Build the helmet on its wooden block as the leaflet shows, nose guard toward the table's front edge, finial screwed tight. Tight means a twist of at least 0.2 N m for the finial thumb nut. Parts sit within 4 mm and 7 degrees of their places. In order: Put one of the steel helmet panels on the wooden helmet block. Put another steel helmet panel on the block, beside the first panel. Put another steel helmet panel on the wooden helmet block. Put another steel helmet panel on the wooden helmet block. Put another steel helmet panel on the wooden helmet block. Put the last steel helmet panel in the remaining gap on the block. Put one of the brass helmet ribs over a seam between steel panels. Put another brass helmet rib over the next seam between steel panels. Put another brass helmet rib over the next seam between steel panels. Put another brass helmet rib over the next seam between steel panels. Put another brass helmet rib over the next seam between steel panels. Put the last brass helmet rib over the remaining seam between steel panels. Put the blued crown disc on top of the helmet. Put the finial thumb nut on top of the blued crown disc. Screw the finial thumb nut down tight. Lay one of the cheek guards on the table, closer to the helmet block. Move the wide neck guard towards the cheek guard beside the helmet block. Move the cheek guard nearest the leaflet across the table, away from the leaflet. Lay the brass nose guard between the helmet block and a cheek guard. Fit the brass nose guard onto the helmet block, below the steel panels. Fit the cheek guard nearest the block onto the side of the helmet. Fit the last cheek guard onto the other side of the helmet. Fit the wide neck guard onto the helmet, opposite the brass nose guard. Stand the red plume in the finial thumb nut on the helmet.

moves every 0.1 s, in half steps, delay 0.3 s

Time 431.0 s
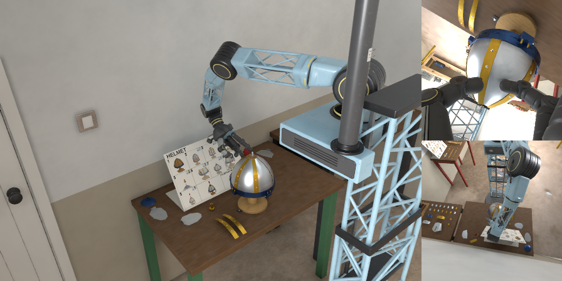C529 R515739636540568439554537576025t500475658i530624657m500523660r470625657e511609604

R474522455494450526500
R475524453494450526500
R477526452494450524500
R480530447494448524500
R482530447494448524500
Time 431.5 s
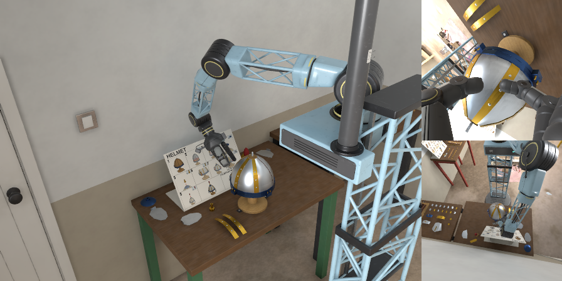C529 R507745625546576455506548587025t500475658i530624657m500523660r470625657e503603591

R484532446494448524500
R488534445494450524500
R488534445494450524500e485480460
R490536445495448522500
R491538442495448522500
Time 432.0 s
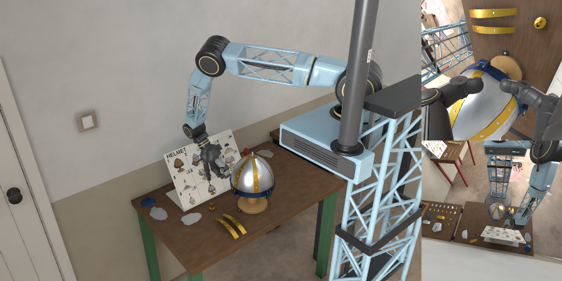C529 R502753612546584472456549575025t500475658i530624657m500523660r470625657e499596581

R494538446493448522500
R497536449492448523500
R498536451492448523500
R498536451492448523500
R499536455492448523500
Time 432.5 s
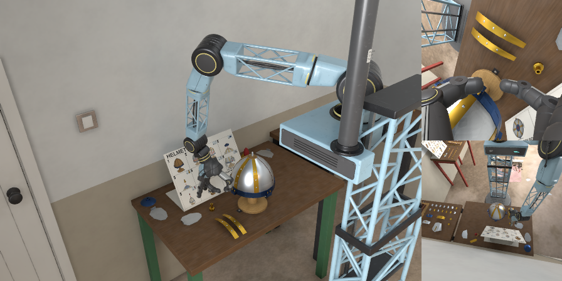C529 R499763599538591486419540543025t500475658i530624657m500523660r470625657e496593572

R502534460492450523500
R503534464491450521500
R503534466491448521500
R501534471492448523500
R502534475492450523500
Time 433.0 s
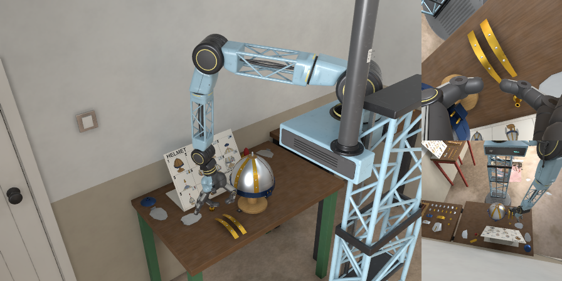C529 R498773587525597494403524497025t500475658i530624657m500523660r470625657e496592574

R501532481493452522500
R502528485494458518500
R499520490496470516500
R501514496498482509500
R502508499499492504500
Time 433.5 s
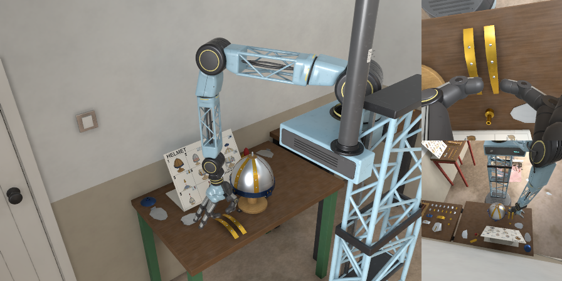C529 R498782581509599495412506453025t500475658i530624657m500523660r470625657e499597581

hold
hold
hold
R502514501
R504528501
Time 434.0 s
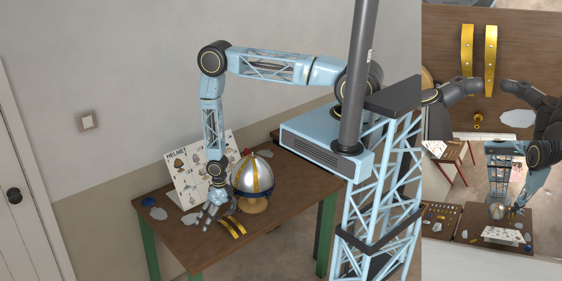C529 R498784580504600494418500443025t500475658i530624657m500523660r470625657e500600585

R504532501
R501526502501500502500
R502524499
R502522499
hold
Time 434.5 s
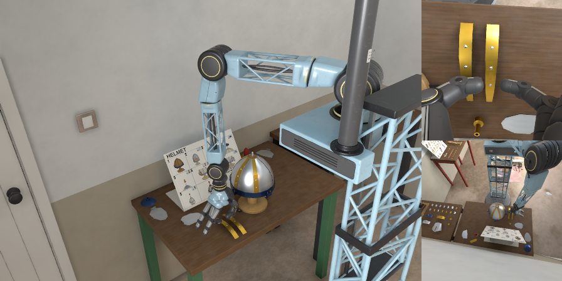C529 R499789580504600494418500443025t500475658i530624657m500523660r470625657e500604586

hold
hold
R500500500t500503500m500497500
Rt500505500m500495500
hold
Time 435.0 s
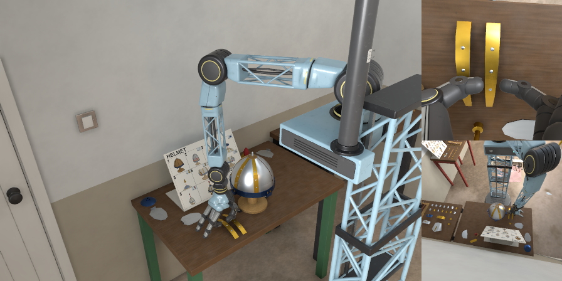C529 R499793580504600494418500443025t500475658i530624657m500523660r470625657e500608586

Rt500504500m500495500
Rt500503500m500495500
Rt500503500
Rt500503500
Rt500505497i500497502m500490495r500497503
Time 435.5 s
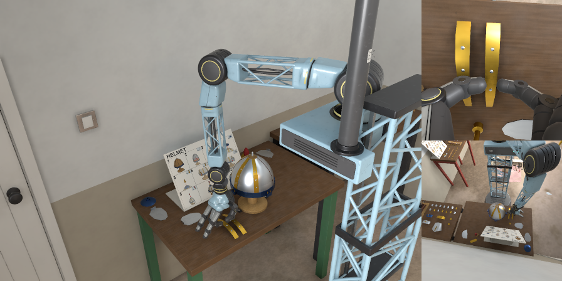C529 R499793580504600494418500443014t500480658i530624657m500517660r470625657e500608586

Rt500511493i500493506m500481488r500493506
Rt500513491i500493506m500476484
Rt500512492i500492506m500478486r500492506
Ri500492506m500478487r500492506
Rt500512493i500492506m500480488r500492506
Rt500511494i500492505m500481490r500492505
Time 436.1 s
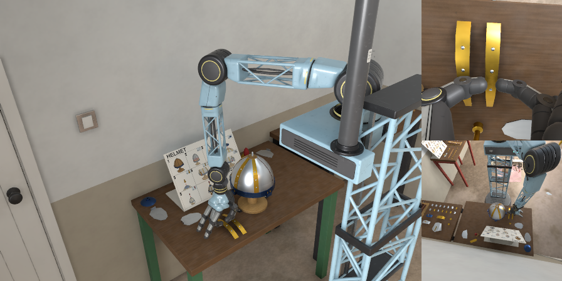C529 R499793580504600494418500443012t500480658i530618662m500516661r470618662e500608586

Rt500510494i500492505m500482490r500492505
R500492500i500492505m500484491r500492505
R500480500t500509495i500492505r500492505
R500458500500498500500i500492504m500485492r500493504
R504438499501498502500t500508495i500495502m500486492
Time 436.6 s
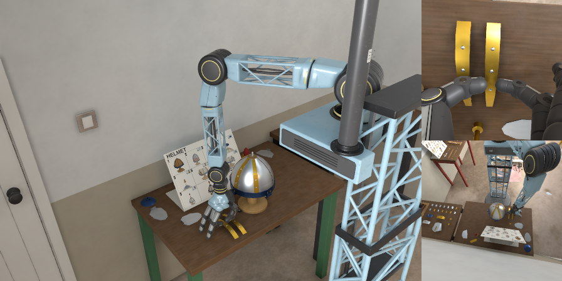C529 R499793580504600494418500443012t500480658i530606670m500516661r470607670e500608586

R502414499503494505500i500497501m500487493
R505396503505488511500t500507496i500497501r500498501
R503386512506482515500
R503384526507480519500
R499388542508478521500
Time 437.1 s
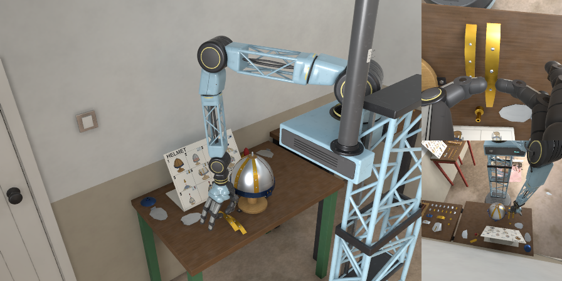C529 R499778580501600496420498440012t500480658i530597675m500516661r470599675e501596585

R497392552506476523500e561398544
R499396560506474523500r500499500e576406563
R504400569507474525500m500488494e589412572
R507406575507472525500r500499500e596422574
R510412578505472528500r500498501e605432576
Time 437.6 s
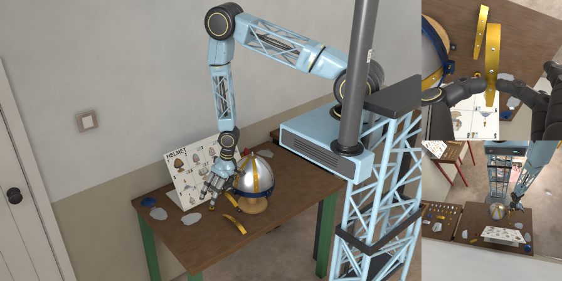C529 R499749589483599501434489426012t500480659i530595676m500516661r470598675e509567587

R513416581507470527500e597440563
R519422582507470527500e584448546
R523426581507468527500e579456541
R530434581507466527500e574468538
R536440582508464529500e578478546
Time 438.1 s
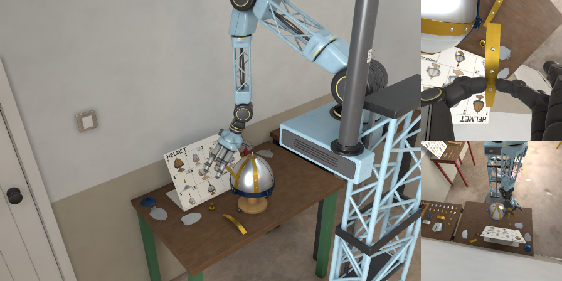C529 R501725608461592500458483411012t500480659i530595676m500516661r470595676e533547603

R550450582507462527500t500506496m500489494e575492551
R562460579505460528500e572506555
R577478573503456526500
R592498567501454527500
R605522555496456526500
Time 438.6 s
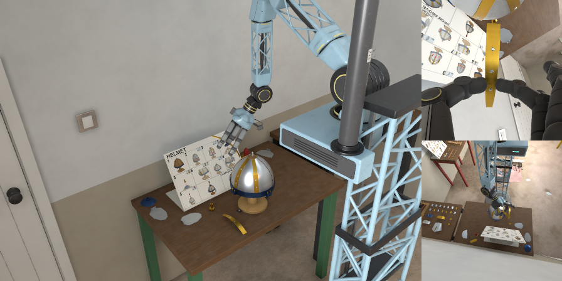C529 R510709628442581490493483402012t500480659i530595676m500516661r470595677e552539613

R610542540494460524500
R605562520492464523500t500507496m500488493
R597576506490468523500
R585586492488474524500
R572590481487478522500
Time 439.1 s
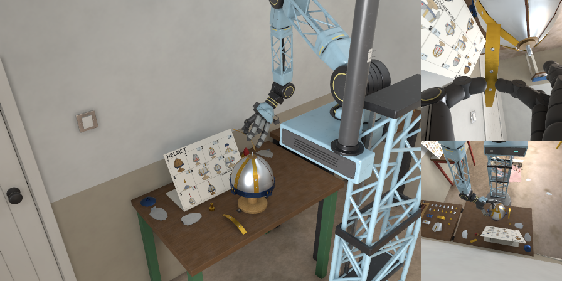C529 R534712640434567466533485407012t500480658i530595676m500515661r470595677e570552631

R554580476489484520500
R535560476491490515500
R521536484496496507500
R508516492499498502500
hold
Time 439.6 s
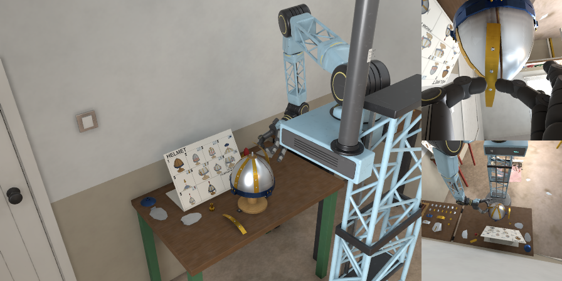C529 R553732636432549446554484418012t500480658i530595676m500515661r470595677e583584648

hold
hold
hold
R497502497501498498500
R492506494
R490508494501498498500
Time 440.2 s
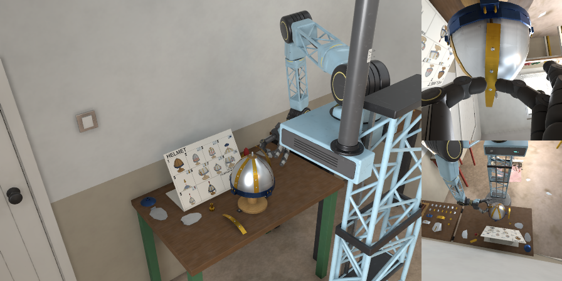C529 R555736635432547444556484419012t500480658i530595676m500515661r470595677e586591650

R493508498501498498500
R496506501
R497506503
R497506503
R497506503
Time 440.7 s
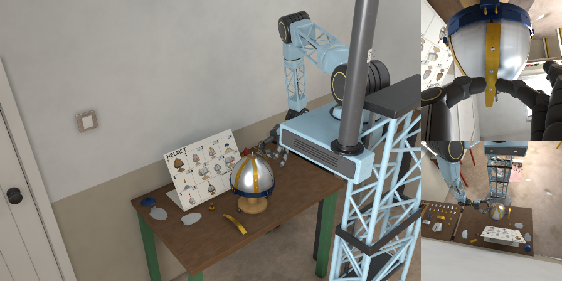C529 R553737634433549444557484419012t500480658i530595676m500515661r470595677e584591649

R498506501502500499500
R502504499504500501500
hold
R502500499
hold
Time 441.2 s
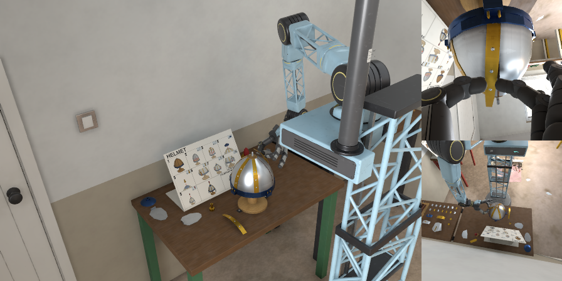C529 R553739634434549444557484419012t500480658i530595676m500515661r470595677e583592649

hold
R503502495505500503500
R508504490512500507500
R509504485515498509500
R507506488514498507500
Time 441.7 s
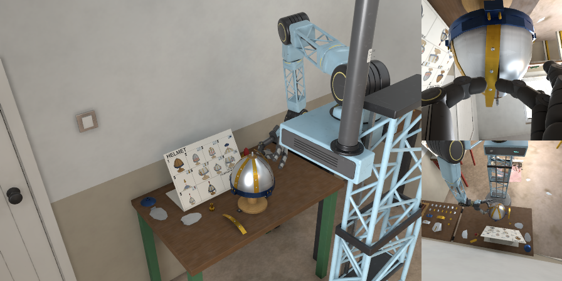C529 R553739634434550444557486419012t500480658i530595676m500515661r470595677e584592650

R506510490509500504500
R504512493507500502500
hold
R499504498502500501500
hold
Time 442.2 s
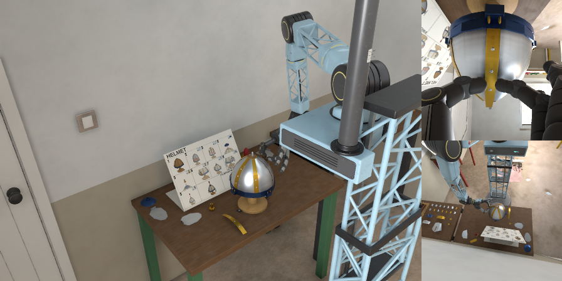C529 R554741632431552449558498419012t500480658i530595676m500515661r470595677e588591650

hold
hold
Rt500504498m500494497
Rt500499500m500499500
Rm500501500
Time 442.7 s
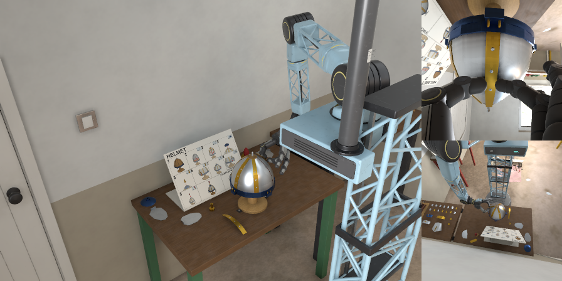C529 R555742631431552450558500419012t500480658i530595676m500515661r470595677e589592651

hold
Rt500498500m500502500
Rt500497500i500511494m500505500r500511494
Rt500495500i500517491m500507500r500517491
Rt500497499i500517490m500505499r500523486
Ri500515490
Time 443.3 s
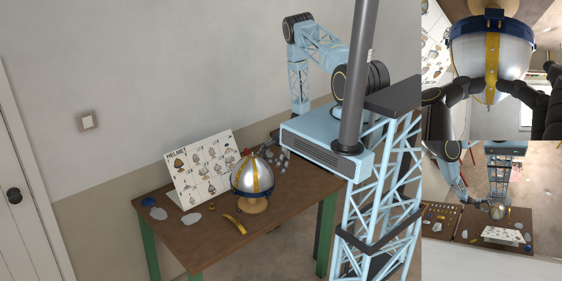C529 R555742631431552450558500419015t500479658i530595676m500517661r470595677e588592651

Ri500513490r500510492
Ri500510492r500506495
Ri500507494r500505496
R505494505i500504497
R515486511r500504496
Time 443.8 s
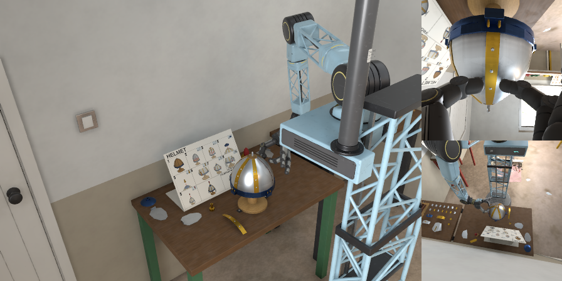C529 R555742631431552450558500419024t500475657i530619661m500522660r470619662e588592651

R529474515500504500500
R541464516499508498500r500504496
R543470499500520492500t500499500m500501500
R533492469498536484500
R519510439492546479500
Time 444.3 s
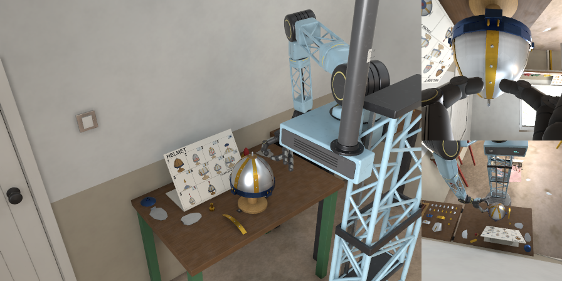C529 R558738633430552452557500418024t500475657i530625657m500522660r470621661e590590651

R512516427490546476500
R506518422485544473500r500505496
R500520419482544470500
R497522416479542468500r500503497
R496526414479540468500
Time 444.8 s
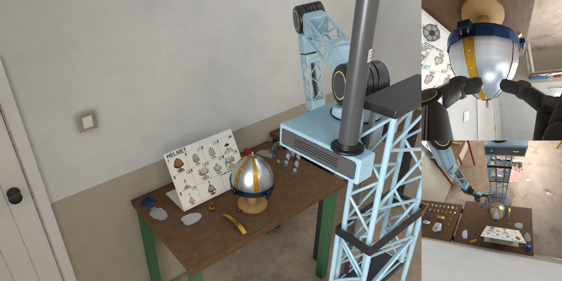C529 R565738623426562473526488404025t500474657i530625657m500523660r470622660e598582650

R495532417477538469500
R493538419477538467500
R486544421478538464500
R480548423480536462500
R468550426482534461500
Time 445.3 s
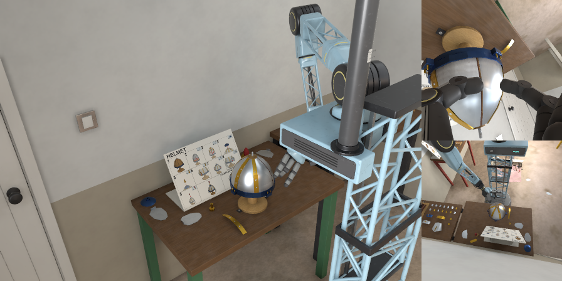C529 R564746602437577485483469406026t500474657i530625657m500523660r470625656e595584650

R459550430486530462500
R450550435490528463500
R444546444496524468500e360526439
R444544451501520471500e371522435
R442542459504518476500e380524428
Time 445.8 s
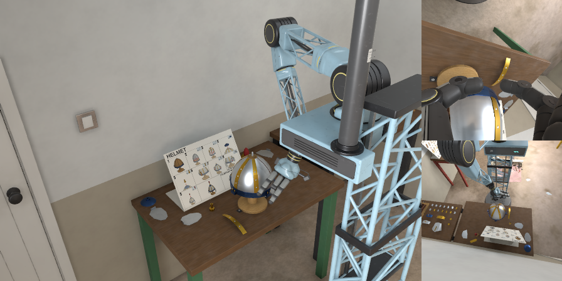C529 R557759583460591488446466423026t500474657i530625657m500523660r470625656e569594645

R434546468509518479500e392528429
R425548474513518480500e408532431
R418550488516516483500e403524420
R415550500517514487500e394518402
R410546511516512490500e400510396
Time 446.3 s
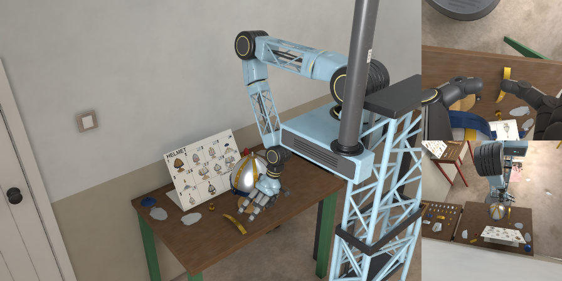C529 R542771573480598496427482434026t500474657i530625657m500523660r470625656e538601629

R409538522514510492500e416504402
R424528526511506495500e438498421
R444518523508504498500e462498448
R469508514506502498500e480502470
R488502509e490498486
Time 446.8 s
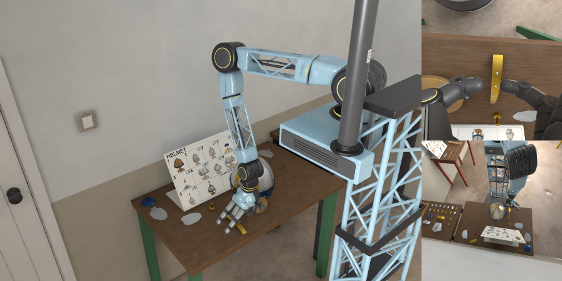C529 R520783575490599511419498442026t500474657i530625657m500523660r470625656e514606607

R497500505
hold
hold
hold
R501514502
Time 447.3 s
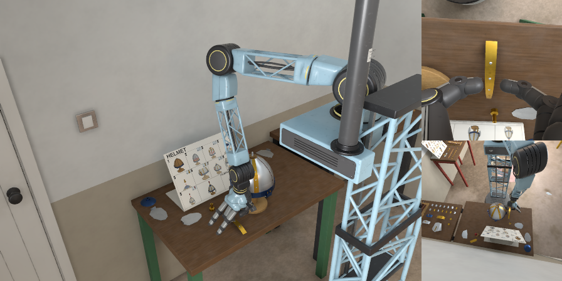C529 R514785578491599514418501443026t500474657i530625657m500523660r470625656e508605599

R501528504
R502532506
R499528504501500502500
R501524502
R502520499
R500512500
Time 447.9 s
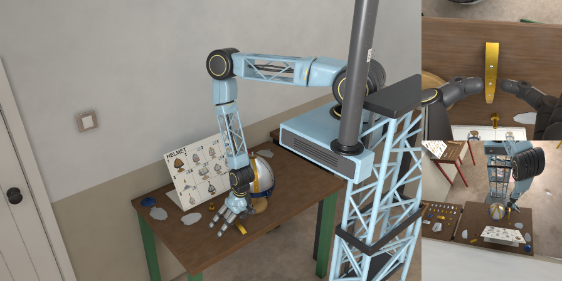C529 R514790579491599514418501443026t500474657i530625657m500523660r470625656e508610599

hold
hold
Rt500502501m500498500
Rt500505501m500495500
hold
Rt500504500m500495500
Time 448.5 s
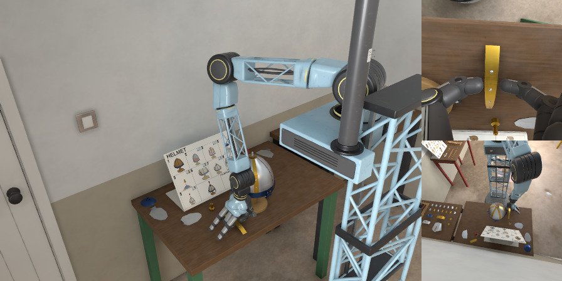C529 R514793579490599514418500443026t500474657i530625657m500523660r470625656e509614600

Rt500504500m500495500
Rm500495500
Rt500500499m500499500
Rt500505496i500497503m500490494r500496503
Rt500512492i500493506m500480487r500493506
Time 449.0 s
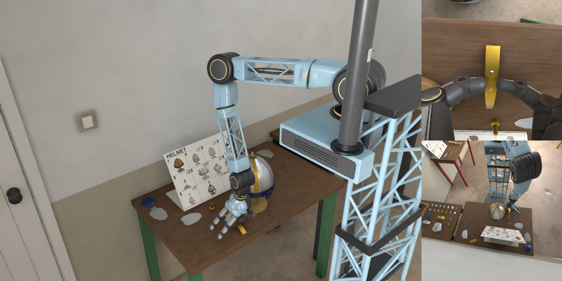C529 R514793579490599514418500443015t500479659i530625657m500517660r470625656e509614600

Rt500517489i500493506m500473481r500493506
Ri500492506r500492506
Rt500518489i500492506m500472482r500492506
Ri500492506r500492506
Rt500517490i500492505m500474484r500492505
